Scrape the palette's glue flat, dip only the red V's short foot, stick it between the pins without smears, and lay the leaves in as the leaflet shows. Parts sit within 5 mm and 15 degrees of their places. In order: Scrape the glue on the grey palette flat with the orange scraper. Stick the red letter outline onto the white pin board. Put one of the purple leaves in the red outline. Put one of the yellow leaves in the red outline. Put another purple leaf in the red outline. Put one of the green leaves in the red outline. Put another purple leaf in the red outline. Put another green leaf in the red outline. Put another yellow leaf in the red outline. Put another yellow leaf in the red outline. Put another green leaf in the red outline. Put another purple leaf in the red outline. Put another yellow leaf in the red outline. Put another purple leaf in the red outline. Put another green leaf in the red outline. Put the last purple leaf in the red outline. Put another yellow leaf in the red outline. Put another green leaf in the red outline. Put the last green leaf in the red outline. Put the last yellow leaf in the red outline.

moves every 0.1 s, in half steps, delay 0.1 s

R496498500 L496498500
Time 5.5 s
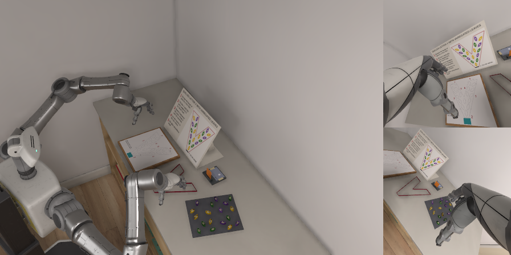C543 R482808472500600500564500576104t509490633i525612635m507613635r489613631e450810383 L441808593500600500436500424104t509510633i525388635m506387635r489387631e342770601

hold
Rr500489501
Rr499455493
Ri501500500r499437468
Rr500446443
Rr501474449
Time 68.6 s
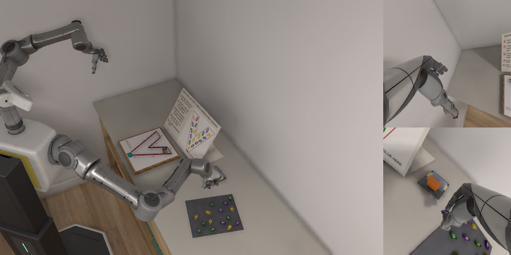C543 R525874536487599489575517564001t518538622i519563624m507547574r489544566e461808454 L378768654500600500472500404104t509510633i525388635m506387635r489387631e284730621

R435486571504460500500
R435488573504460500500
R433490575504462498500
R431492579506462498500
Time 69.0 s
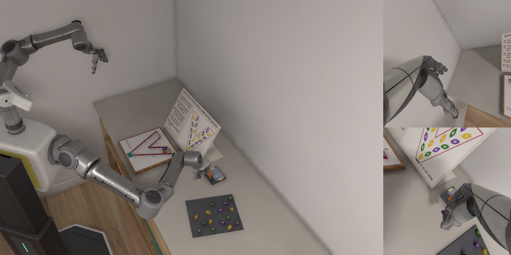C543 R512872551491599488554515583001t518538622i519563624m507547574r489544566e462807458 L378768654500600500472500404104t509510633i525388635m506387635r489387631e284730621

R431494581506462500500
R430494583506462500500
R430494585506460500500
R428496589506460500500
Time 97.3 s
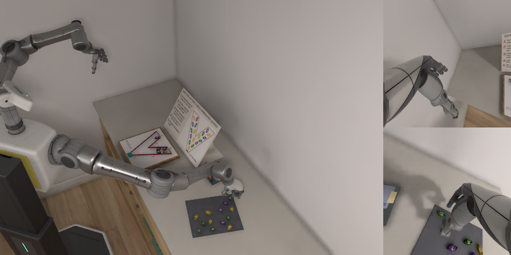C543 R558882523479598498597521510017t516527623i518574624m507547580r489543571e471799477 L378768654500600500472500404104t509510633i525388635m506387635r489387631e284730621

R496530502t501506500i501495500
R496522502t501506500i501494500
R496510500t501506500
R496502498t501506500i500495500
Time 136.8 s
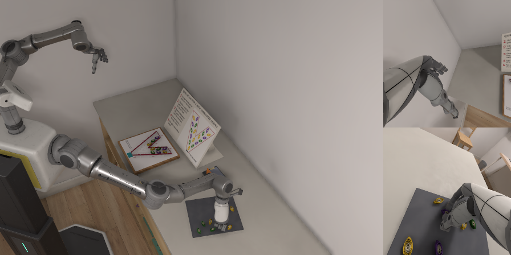C543 R546888485503598520488521403002t517537622i518564624m507547580r489544571e466809470 L378768654500600500472500404104t509510633i525388635m506387635r489387631e284730621

Rt500502499i500497498m500500498r500500499
Rm500500497r500500497
R498496498t501504499i501496499m500500496
R498492498m500500497r500500497
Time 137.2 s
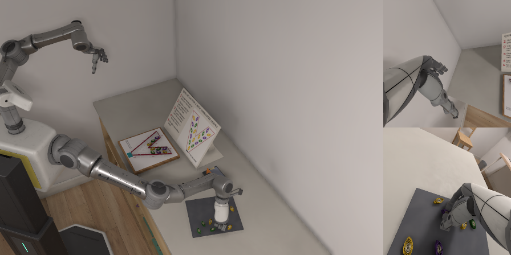C543 R546888485503598520488521403002t517537622i519564623m507547578r489544569e466809470 L378768654500600500472500404104t509510633i525388635m506387635r489387631e284730621

R496486500m500500497r500501497
R496478500
R494468500500498500500
R486460512500488502500e502472480
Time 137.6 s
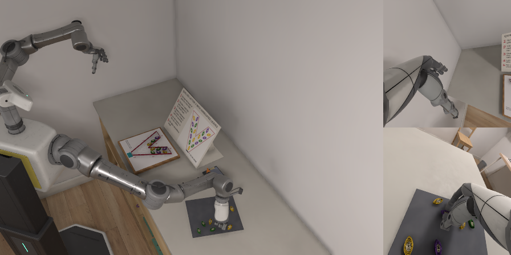C543 R546885486503598520488521403001t518538622i519563624m507547575r489545566e466807468 L378768654500600500472500404104t509510633i525388635m506387635r489387631e284730621

R473456530500476502500
R457458553498458502500
R443464573496444502500
R432472583496436502500
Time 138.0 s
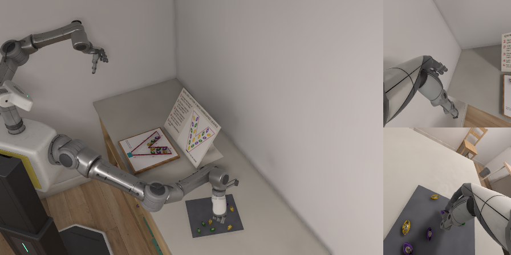C543 R540877494498598519510519402001t518538622i519563624m507547574r489545566e465800459 L378768654500600500472500404104t509510633i525388635m506387635r489387631e284730621

R430478585496434502500
R428484585496434500500
R426488587496432500500e504476496
R426490587498432500500e506478502
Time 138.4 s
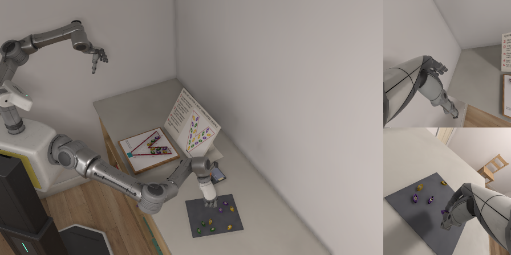C543 R525873511491599512554515417001t518538622i519563624m507547574r489545566e465795456 L378768654500600500472500404104t509510633i525388635m506387635r489387631e284730621

R426490587498434500500e508486510
R426492587498434498500e508490512
R424492587498434498500e510490516
R424494585500434498500
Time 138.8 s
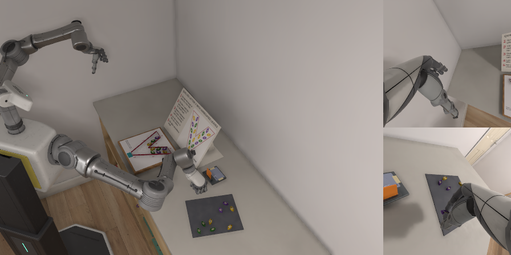C543 R510872528489599504586511451001t518538622i519563624m507547574r489545566e467791458 L378768654500600500472500404104t509510633i525388635m506387635r489387631e284730621

R424494585500434498500
R424496583500434498500
R422498585502434498500
R422498585504434498500
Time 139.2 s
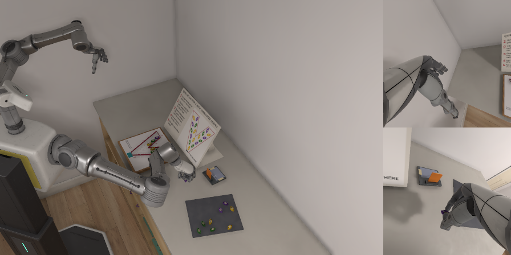C543 R494871545491600497599509495001t518538622i519563624m507547574r489545566e468792462 L378768654500600500472500404104t509510633i525388635m506387635r489387631e284730621

R422498585504434496500e507518530
R422498583504434496500
R420500583504434498500
R421502581504436498500
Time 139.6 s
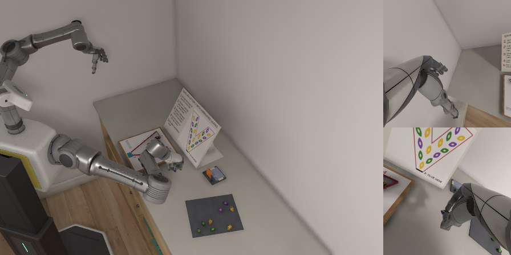C543 R478872562496600495591506541001t518538622i519563624m507547574r489545566e470797469 L378768654500600500472500404104t509510633i525388635m506387635r489387631e284730621

R421502581504436498500
R421502581506436500500
R420504583506436500500
R421504581506436500500e505524554
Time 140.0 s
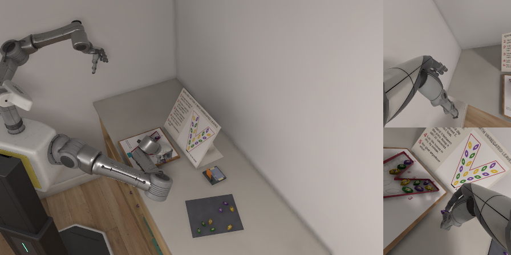C543 R462873579499600496564504577001t518538622i519563624m507547574r489545566e470804478 L378768654500600500472500404104t509510633i525388635m506387635r489387631e284730621

R421506579506436500500e505520558
R425508575506440502500
R429510571506444502500
R443512555504456502500
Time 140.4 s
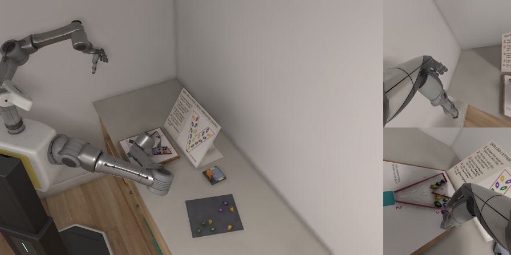C543 R446875595500600498525502597001t518538622i519563624m507547574r489545566e471808490 L378768654500600500472500404104t509510633i525388635m506387635r489387631e284730621

R459514537504470502500
R480508520502484502500
R490502506502494502500
hold
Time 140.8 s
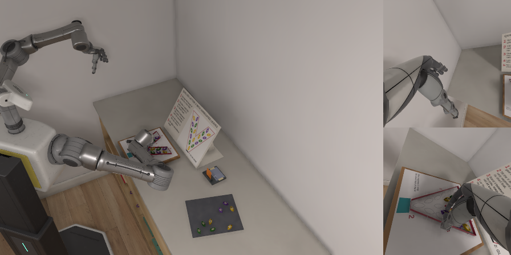C543 R439877602500600500506500600001t518538622i519563624m507547574r489545566e470810495 L378768654500600500472500404104t509510633i525388635m506387635r489387631e284730621

hold
R498504498
R496510498
R496516498
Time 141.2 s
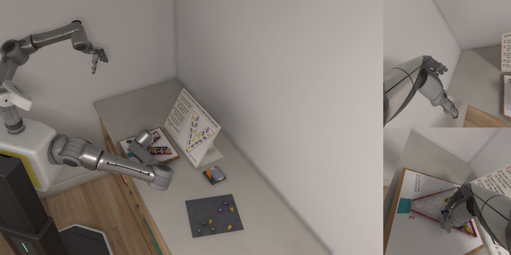C543 R439878601499600500506500600001t518538622i519563624m507547574r489545566e470811494 L378768654500600500472500404104t509510633i525388635m506387635r489387631e284730621

R498518498
R498516498
R496510498
hold
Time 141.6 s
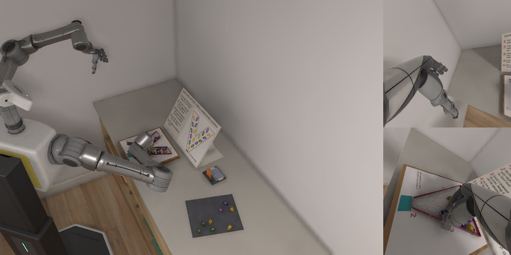C543 R439882601499600500506500600001t518538622i519563624m507547574r489545566e469813494 L378768654500600500472500404104t509510633i525388635m506387635r489387631e284730621

hold
hold
Rt501502499i500499499
R500496500t500499500i500499500
R500492500i500501500
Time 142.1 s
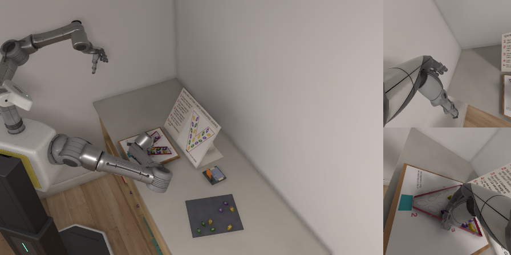C543 R439882601499600500506500600001t518538622i519563624m507547574r489545566e469813494 L378768654500600500472500404104t509510633i525388635m506387635r489387631e284730621

R498486498t500499500
R496476498t500499500i500502500
R500470496t500497500i500503500m500500501r500500501
R514470484496502500500t499494500i499506500m500500503r500499503
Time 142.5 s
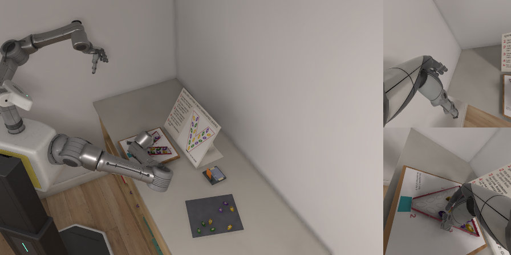C543 R439878601499600500506500600003t517536622i519565624m507547575r489545566e470811494 L378768654500600500472500404104t509510633i525388635m506387635r489387631e284730621

R535476469490504500500t499492500i499508500m500500504r500499504
R557484449486508502500t499492500i499509500m499500504r500499504
R575488435484512504500t499494500i499506500
R585492430484514502500
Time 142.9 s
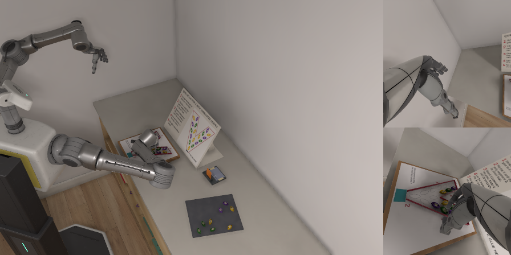C543 R451875592498600492511508599017t516527622i518575624m507547579r490543571e473798488 L378768654500600500472500404104t509510633i525388635m506387635r489387631e284730621

R585494428484514502500m500500501
R585498428486516502500
R585498428488518502500e502428474
R587498428488520502500
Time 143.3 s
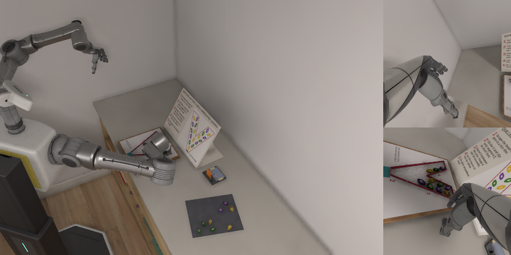C543 R469875577495598482522518596019t516526622i517576624m507547580r490543571e475782481 L378768654500600500472500404104t509510633i525388635m506387635r489387631e284730621

R587498428490520502500
R585502428492520502500
R587500428494520502500
R587500426494520502500
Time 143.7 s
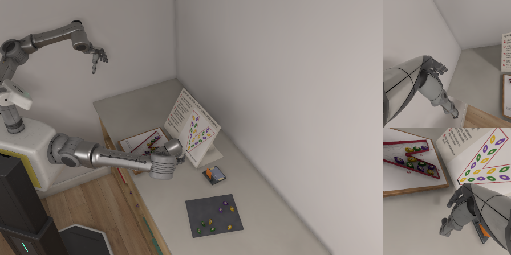C543 R488875562490597478535524590019t516526622i517576624m507547580r490543571e474769477 L378768654500600500472500404104t509510633i525388635m506387635r489387631e284730622

R587500426494522500500
R585500428496522500500
R587500428498524500500
R587502428498524500500
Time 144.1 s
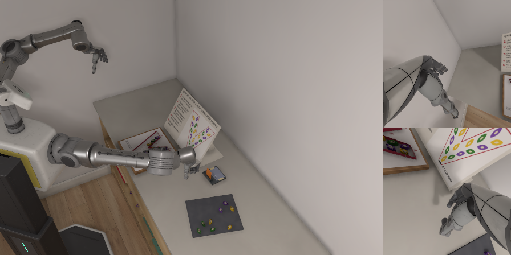C543 R507876547485596477549527583019t516526622i517576624m507547580r490543571e473763476 L378768654500600500472500404104t509510633i525388635m506387635r489387631e284730622

R587502428498524498500
R587502428498524498500
R587502426500524498500
R585502428500526498500
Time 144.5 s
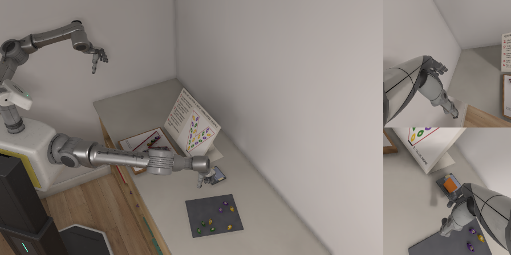C543 R526877533481596480563528573019t516526622i517576624m507547580r490543571e473763475 L378768654500600500472500404104t509510633i525388635m506387635r489387631e284730622

R585502428500526496500
R587504428502526494500
R587506426502528494500
R583508430502528494500
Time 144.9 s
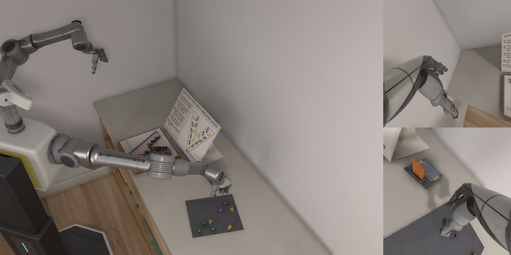C543 R545878518480597486576525559019t516526622i517576624m507547580r490543571e474771474 L378768654500600500472500404104t509510633i525388635m506387635r489387631e284730622

R579508433502526494500
R561510447500520494500
R541512463500516494500
R518508482
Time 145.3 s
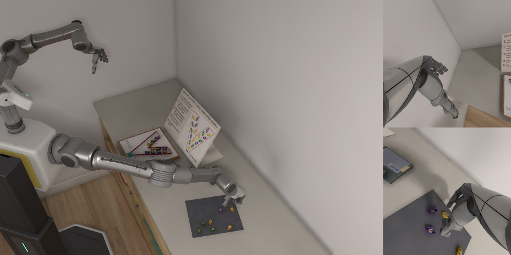C543 R559881508480598490585522547019t516526622i517576624m507547580r490543571e474783476 L378768654500600500472500404104t509510633i525388635m506387635r489387631e284730622

R504502494
hold
hold
hold
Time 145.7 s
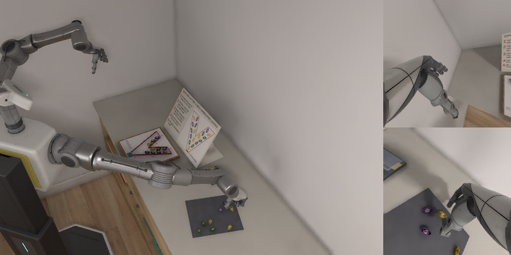C543 R560881507481598490586521546019t516526622i517576624m507547580r490543571e474784477 L378768654500600500472500404104t509510633i525388635m506387635r489387631e284730622

hold
R496514500500498498500t500504500i500496500
R494528500500494498500t501505500i501495500
R494532500t501505500i501494500
R496522500500496500500t501505500i501494500
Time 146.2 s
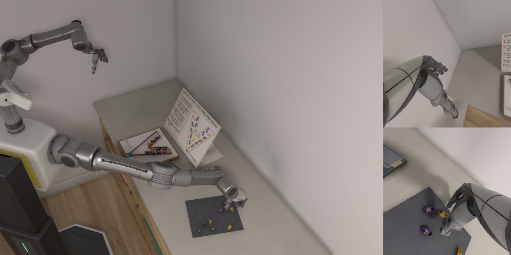C543 R560886507482598490585521548014t516530622i518572624m507547580r490543571e473789478 L378768654500600500472500404104t509510633i525388635m506387635r489387631e284730622

R494510500t501505500i500494500
Rt501505500i500494500
Rt501505500i500494500
R496496498t501505500i501494500
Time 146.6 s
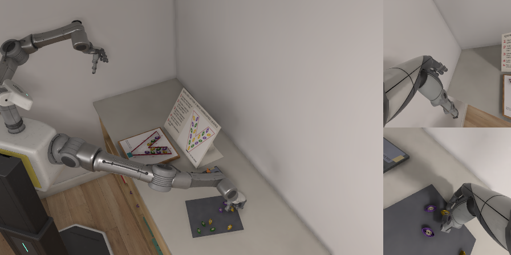C543 R559888507482598489584521549004t517535622i518565624m507547580r490543571e473791478 L378768654500600500472500404104t509510633i525388635m506387635r489387631e284730622

Rt501505500i501494500
Rt500502499i500498498
Rt500503498i500497497m500501498r500500498
R496496498m500500497r500500497
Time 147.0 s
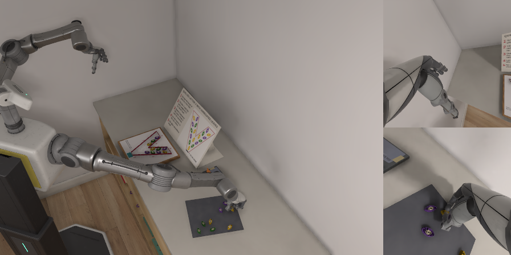C543 R559888507482598489584521549001t517537623i519562624m507547580r490543571e473791478 L378768654500600500472500404104t509510633i525388635m506387635r489387631e284730622

R498492498m500500496r500500497
R498486500i500497499m500500497r500500497
R496476500
R494466500m500500498r500501498
